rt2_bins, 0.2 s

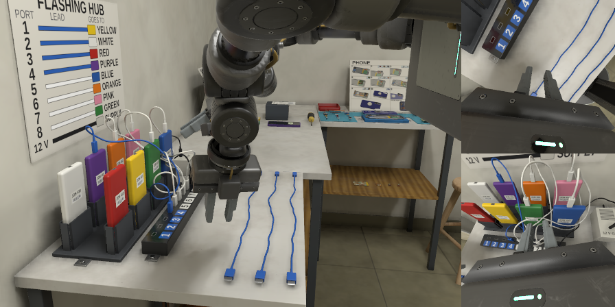R 626 -141 181, 81 14 -57, 22 -97 7, 19. L 516 97 82, 17 -33 -93, -94 -33 -6, 25. Base. Camera 416 777 394, 11 -95 -28, -99 -11 0

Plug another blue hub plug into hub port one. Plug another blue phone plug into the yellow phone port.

0 118 115 123 123 143 153 210 124 136 124 152 134 117 204 128 128 128
